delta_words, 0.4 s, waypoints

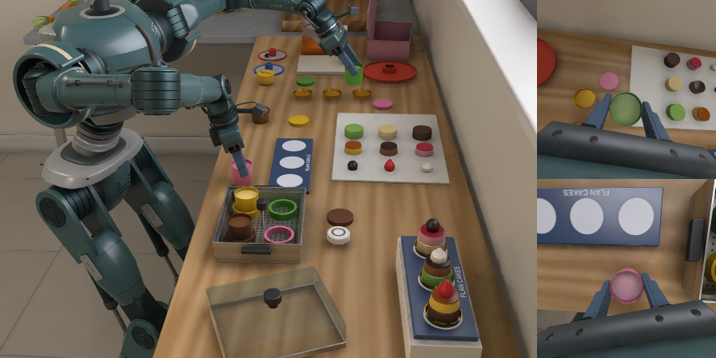R -94 792 1415, 24 97 4, 16 0 -99, 51. L 217 698 1794, 57 81 -14, -24 0 -97, 51. Base. Camera 838, -2 51 86, 100 4 0

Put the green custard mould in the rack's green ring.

R right 5 up 79 near 33 cw 1 close 5 L left 64 up 2 near 132 cw 14 close 5 B500500500
